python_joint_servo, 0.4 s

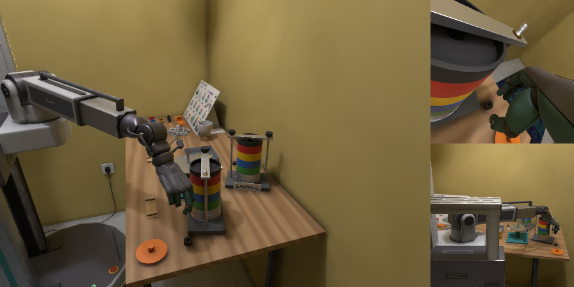R joints 59 83 153 -13 -49 22, 414 -643 897, 0 0 -100, 25 -97 -1, 37, tips 15 22 122, 23 74 123, 7 74 123, -8 31 78, -18 32 70. Torso joints 672. Base. Camera 204 -1240 1376, 43 80 -40, 88 -48 0
arm.servo_j([1.030, 1.454, 0.153, -0.232, -0.847, 0.386])
arm.gripper.move(0.037)
arm.move_thumb(0.015, 0.022, 0.122)
arm.move_index(0.023, 0.074, 0.123)
arm.move_middle(0.007, 0.074, 0.123)
arm.move_ring(-0.008, 0.031, 0.078)
arm.move_little(-0.018, 0.032, 0.070)
torso.move(0.672)
base.move(0.000, 0.000, 0.000)

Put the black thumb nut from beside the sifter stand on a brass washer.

arm.servo_j([1.110, 1.385, 0.187, 0.078, -0.750, -0.135])
arm.move_thumb(0.015, 0.021, 0.122)
arm.move_index(0.023, 0.073, 0.123)
arm.move_little(-0.018, 0.033, 0.070)
